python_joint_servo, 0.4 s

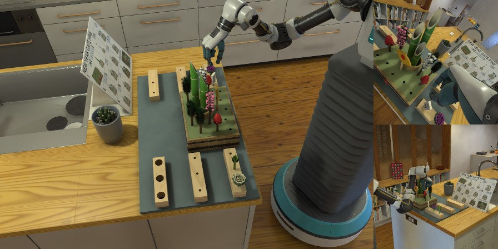R joints 31 36 108 36 -98 20, 518 -383 214, 1 9 -100, 99 -13 0, 5, tips 15 33 125, 16 61 126, 6 43 74, -10 40 66, -21 39 60. Torso joints 448. Base. Camera 1148 525 1054, -31 -60 -74, -85 52 -6
arm.servo_j([0.537, 0.634, 1.893, 0.632, -1.714, 0.346])
arm.gripper.move(0.005)
arm.move_thumb(0.015, 0.033, 0.125)
arm.move_index(0.016, 0.061, 0.126)
arm.move_middle(0.006, 0.043, 0.074)
arm.move_ring(-0.010, 0.040, 0.066)
arm.move_little(-0.021, 0.039, 0.060)
torso.move(0.448)
base.move(0.000, 0.000, 0.000)

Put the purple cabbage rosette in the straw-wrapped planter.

arm.servo_j([0.494, 0.735, 1.867, 0.760, -1.628, 0.335])
arm.move_thumb(0.015, 0.032, 0.125)
arm.move_middle(0.006, 0.044, 0.074)
arm.move_little(-0.021, 0.039, 0.059)
